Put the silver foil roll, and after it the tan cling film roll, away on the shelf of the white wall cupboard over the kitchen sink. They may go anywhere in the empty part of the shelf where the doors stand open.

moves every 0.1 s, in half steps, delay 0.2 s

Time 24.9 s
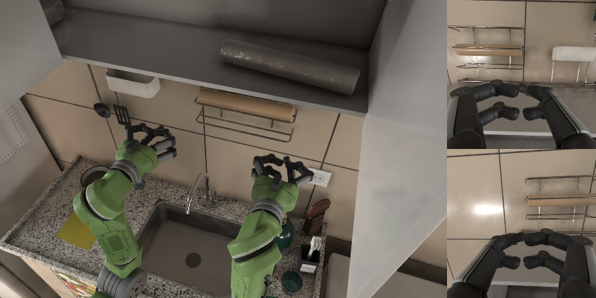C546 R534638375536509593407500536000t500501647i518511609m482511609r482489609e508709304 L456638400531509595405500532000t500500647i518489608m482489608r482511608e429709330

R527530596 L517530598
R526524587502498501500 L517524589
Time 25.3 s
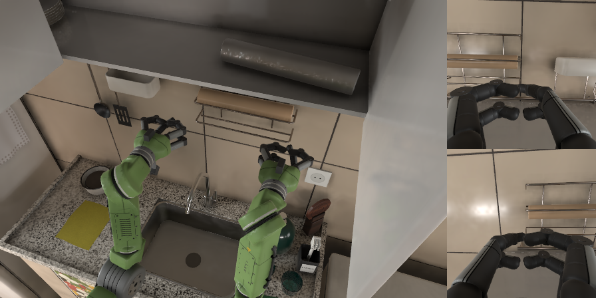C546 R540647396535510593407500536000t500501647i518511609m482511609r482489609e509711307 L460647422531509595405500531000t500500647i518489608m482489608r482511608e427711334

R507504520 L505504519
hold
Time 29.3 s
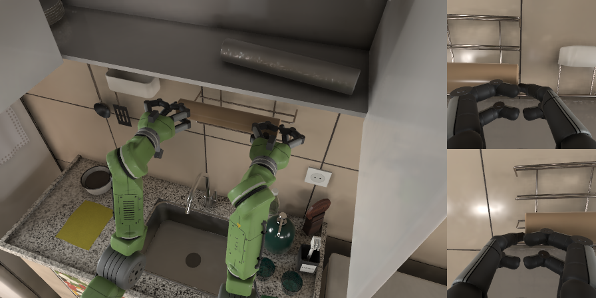C546 R530635396536509593407500536000t500501647i518511609m482511609r482489609e502701310 L458635419529509595404500529000t500500647i518489608m482489608r482511608e429701335

R443464409497500501500 L450462407497498501500t500495497
R442452421 L449452420497498501500
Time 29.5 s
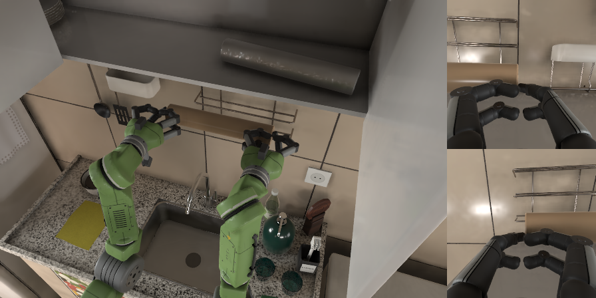C546 R524632386535509593407500536000t500501647i518511609m482511609r482489609e499700308 L453632409528510596404500528000t500499647i518489608m482489608r482511608e428700333

R441438434497498501500 L447440435496498500500
R440422451496498500500t500505497 L448424452496496500500
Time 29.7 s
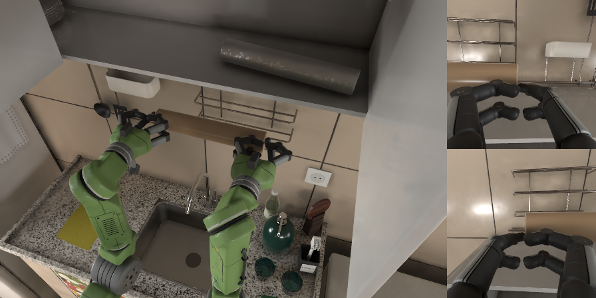C546 R519628377536510593407500536000t500500647i518511609m482511609r482489609e494696307 L447628401527510596404500527000t500499646i518489608m482489608r482511608e426696332

R442412467 L452410469t500495498
R448402485497500503500 L455400488497498501500
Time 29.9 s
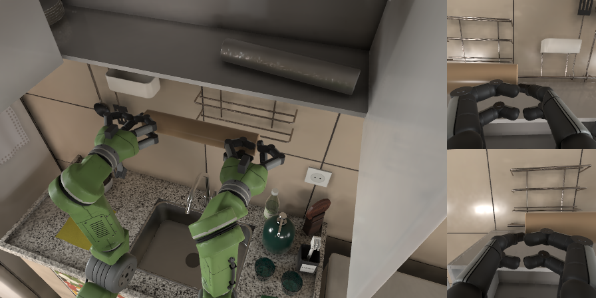C546 R513622372535511593406500535000t500501647i518511609m482511609r482489609e489689307 L442622395526512596404500526000t500499646i518489608m482489608r482511608e424689332

R451398497 L457396499497498501500t500495498
R454394502497500501500 L459396505497498501500
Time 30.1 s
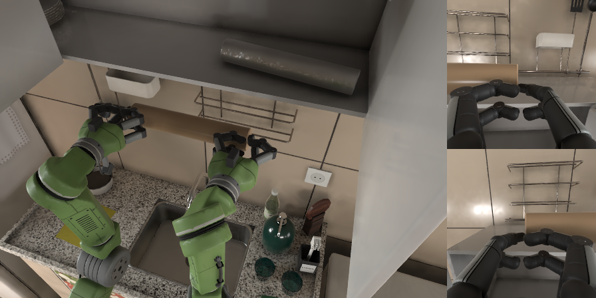C546 R508613369535512593406501535000t500500646i518511609m482511609r482489609e485679306 L437613393525513596403500525000t500500646i518489608m482489608r482511608e420678333

R455398505t500504498 L462398508497498501500t500496499
R459406511500498500500 L466406514
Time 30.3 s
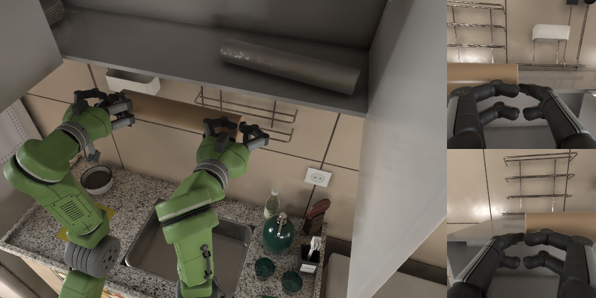C546 R503602370535514593407500536000t500501646i518511609m482511609r482489609e481667305 L432602395524514596403500524000t500499646i518489608m482489608r482511608e416667333

R464420519499498502500 L471418523500498500500
R474442537499500502500 L480440542
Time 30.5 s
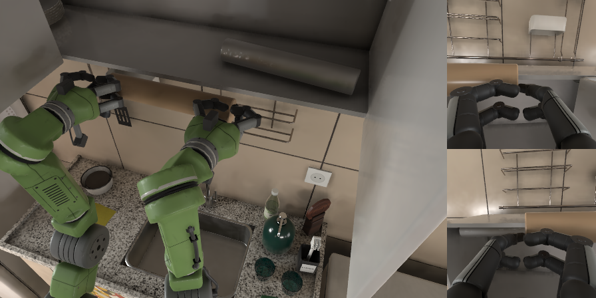C546 R499592371536515592407501536000t500501646i518511609m482511609r482489609e477657303 L428593396523516596403500523000t500499647i518489608m482489608r482511608e413657333

R481462555500502500500 L491460563500500500500t500496498
R491484572500502500500 L498482582
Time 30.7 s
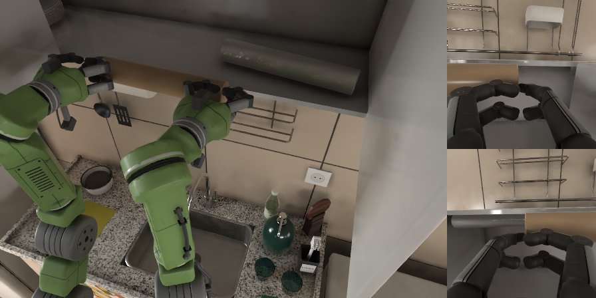C546 R496585374535516592407500536000t500500646i518511609m482511609r482489609e476649302 L425585400522516596403500522000t500500647i518489608m482489608r482511608e410650333

R496498581500502500500 L503496590500502500500
R498506577500502500500t501504498 L508504586
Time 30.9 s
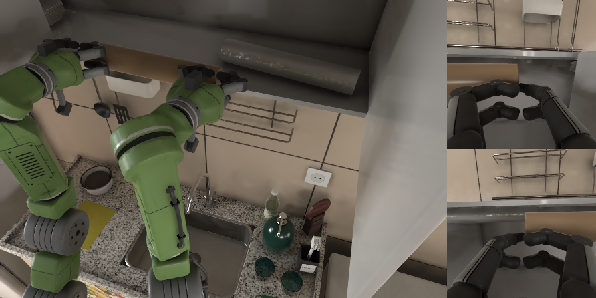C546 R494582380537516592407500537000t500500646i518511609m482511609r482489609e476644302 L424582407522517596403500522000t500500647i518489608m482489608r482511608e408646334

R499508565 L507506572
R498514540502500501500 L505512545503502499500
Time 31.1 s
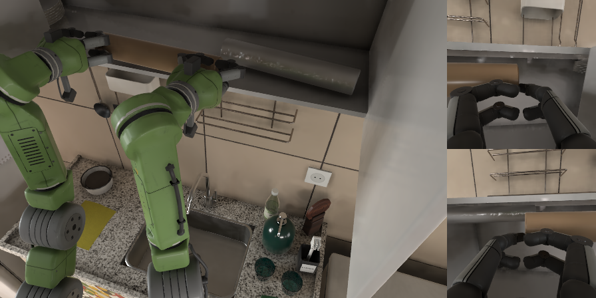C546 R494582389538517591408501538000t500501646i518511609m482511609r482489609e476641303 L424582417522518596403500523000t500500647i518489608m482489608r482511608e407644335

R500520520t500504499 L504518521
R498522504t500503499 L503520503
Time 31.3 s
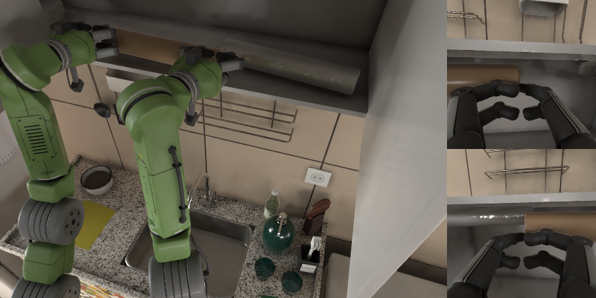C546 R494583396538518591408501539000t501501646i518511609m482511609r482489609e477640303 L425583425523518596403500523000t500500647i518489608m482489608r482511608e406643336

R499518497t500503499 L503518497t500496497
R501512498500500500500
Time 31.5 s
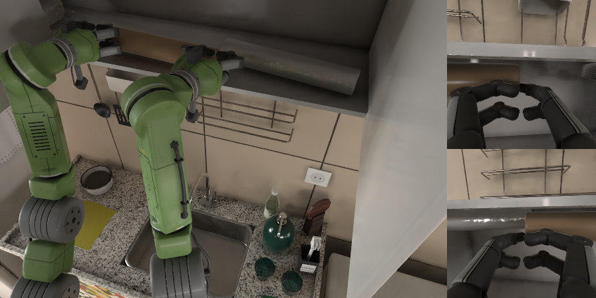C546 R494586398538517591408500539000t501501646i518511609m482511609r482489609e477643305 L425586427523517596403500523000t500500647i518489608m482489608r482511608e406646337

Rt500503499 L506504496
L506502496t501496498
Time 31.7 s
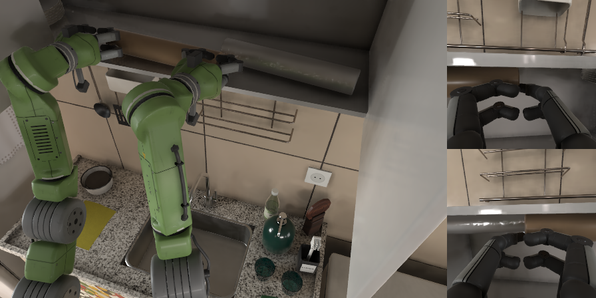C546 R494587398538517591408500539000t500501646i518511609m482511609r482489609e476645305 L425587427523517596403500523000t499500646i518489608m482489608r482511608e406648338

hold
R503502497 Lt501499500
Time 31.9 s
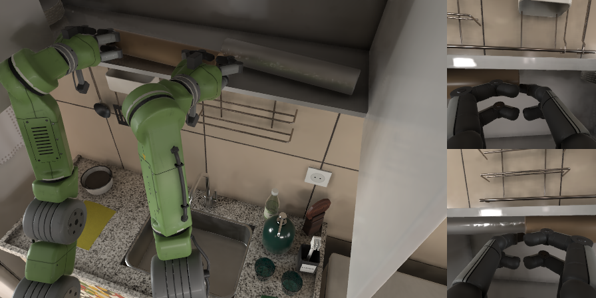C546 R494587398539517591408500539000t500500646i518511609m482511609r482489609e477645306 L425587427523517596403500523000t500500646i518489608m482489608r482511608e406648338

R511502494t501503499 L498500499t501496499
R520502489 L491500501
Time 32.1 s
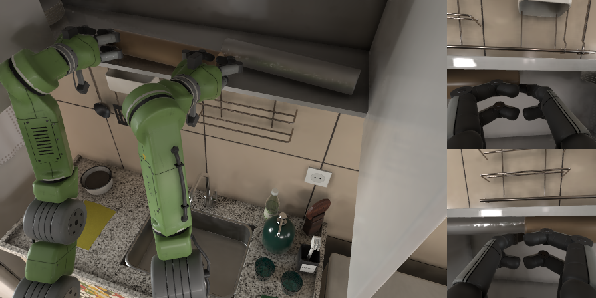C546 R494587398539517591408500539000t500500647i518511609m482511609r482489609e477645306 L425587427523517596403500523000t500500646i518489608m482489608r482511608e406648338

R521500487 L486498496
R518498488t500498501 L485496485t501500500
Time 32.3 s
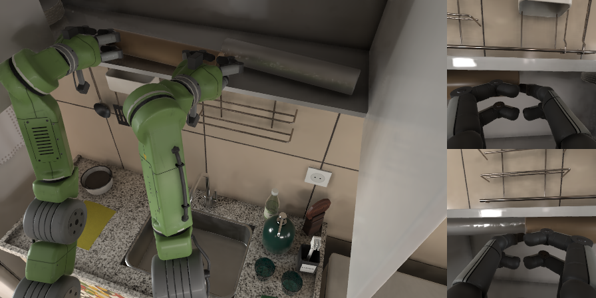C546 R495588398538517591408500539000t500502646i518511609m482511609r482489609e477646306 L424588427523517596403500524000t500499646i518489608m482489608r482511608e405648338

L482490464t500503501
R501498492 L479486448
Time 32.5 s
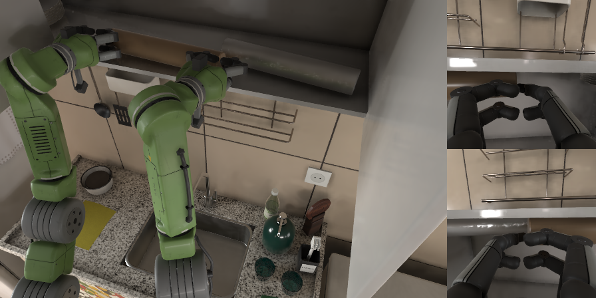C546 R497588397538517591408500539000t501503646i518511609m482511609r482489609e478646306 L423588428523517596403500524000t501496645i518489608m482489608r482511608e404648338

R493498495t500499500 L481486442t499502501
R487498499t500499500 L483490447
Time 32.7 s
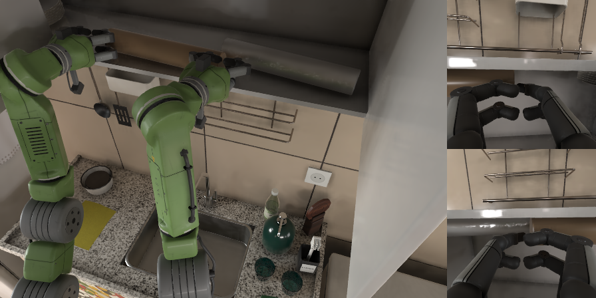C546 R498588397538517591408500539000t500501647i518511609m482511609r482489609e479646306 L421587424523517596403500524000t501498646i518489608m482489608r482511608e403649338

R476498505 L491492453
R466500509 L498494458
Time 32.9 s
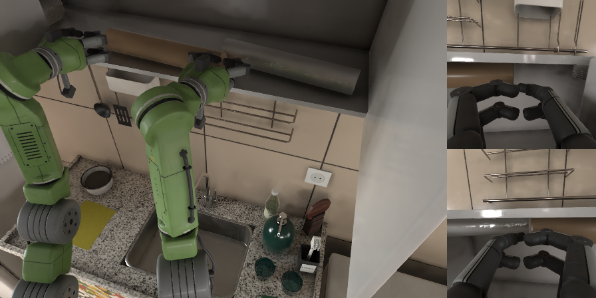C546 R497588397538517591408500539000t500501647i518511609m482511609r482489609e478646306 L418586419523517596403500524000t500500646i518489608m482489608r482511608e402649337

R463500511 L504496460
R467500512 L503496462
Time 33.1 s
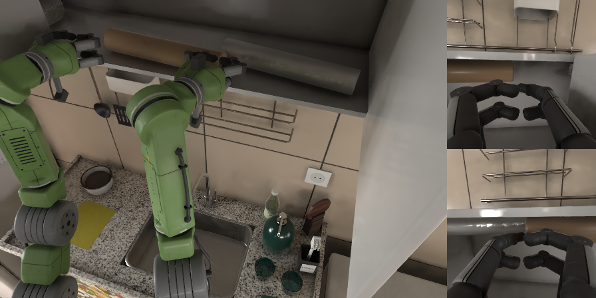C546 R494588398538517591408500539000t500500647i518511609m482511609r482489609e476644305 L417585414523517596403500524000t500500647i518489608m482489608r482511608e401649337

R470500515 L504496458
R472500521 L503496456
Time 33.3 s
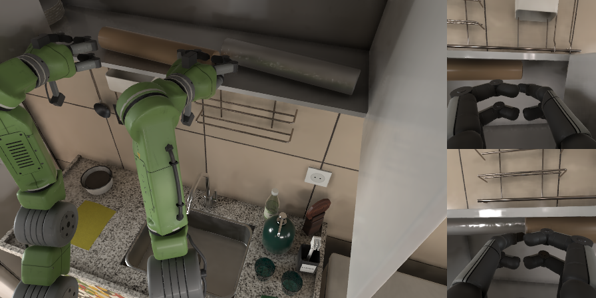C546 R490588400539517591408500539000t500500647i518511609m482511609r482489609e474643305 L417585411523517596403500524000t500500647i518489608m482489608r482511608e402650336

R477498519 L501498455
R485498511 L502498460
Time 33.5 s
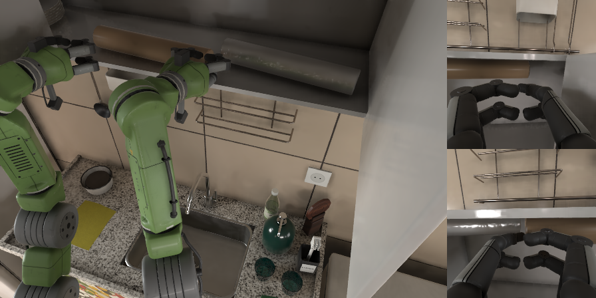C546 R486588402539517591408500539000t500500647i518511609m482511609r482489609e472640304 L417585407523517596403500524000t500500647i518489608m482489608r482511608e402650335

R495496496 L502498470
R502494479 L502498484
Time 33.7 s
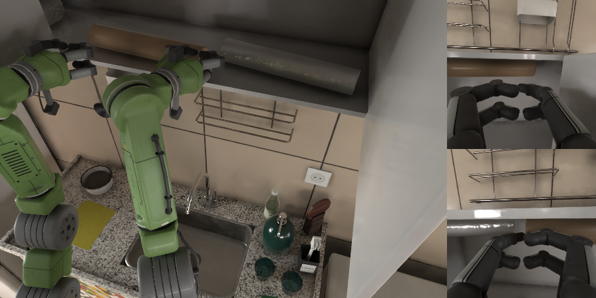C546 R484588405539517591408500539000t500500647i518511609m482511609r482489609e472638302 L417585403523516596403500524000t500500647i518489608m482489608r482511608e402650334

R498492458 L501498492
R490490446
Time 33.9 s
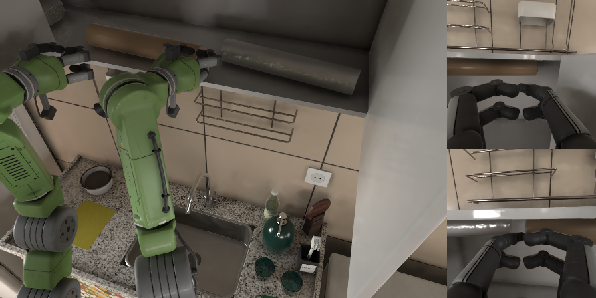C546 R483587404539517591408500539000t500500647i518511609m482511609r482489609e471639303 L417585400523517596403500524000t500500647i518489608m482489608r482511608e402650334

R489488443 L501498492
R493488445 L501496487
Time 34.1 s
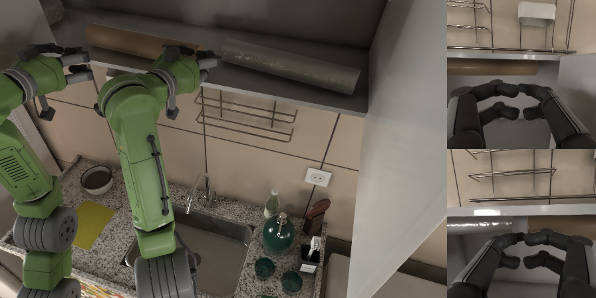C546 R483587400538517591408500539000t500500647i518511609m482511609r482489609e470641303 L417585400523517596403500524000t500500647i518489608m482489608r482511608e402650334

R498492443 L501494483
R503494436503500499500 L501494481502500501500
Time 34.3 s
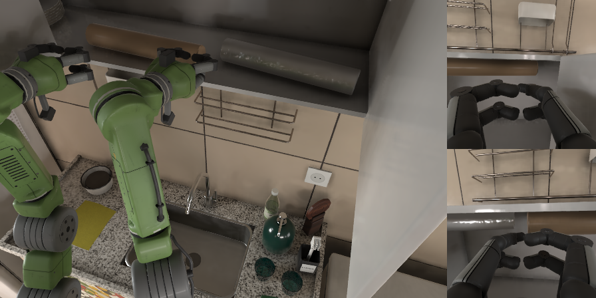C546 R481586395538517591408500539000t500500647i518511609m482511609r482489609e468643302 L417585400523517596403500524000t500500647i518489608m482489608r482511608e402650334

R509492426 L502494479504500500500
R510492420503502499500 L503492477
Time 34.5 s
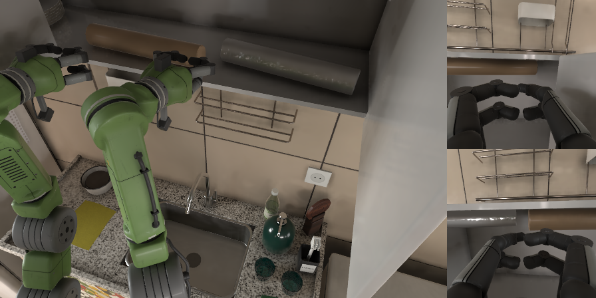C546 R481585390538517591408500539000t500500647i518511609m482511609r482489609e467645302 L416584399523517596403500524000t500500647i518489608m482489608r482511608e402650333

R508494430503502499500 L502492479503500499500
R506496448 L501492483503500499500
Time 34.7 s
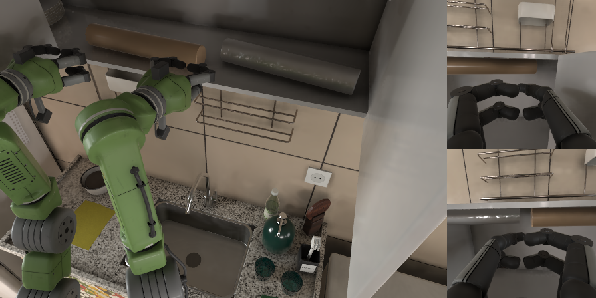C546 R481584382538515591408500538000t500500647i518511609m482511609r482489609e466648301 L416584397523515596403500524000t500500647i518489608m482489608r482511608e402650333

R503496471 L502496490
hold
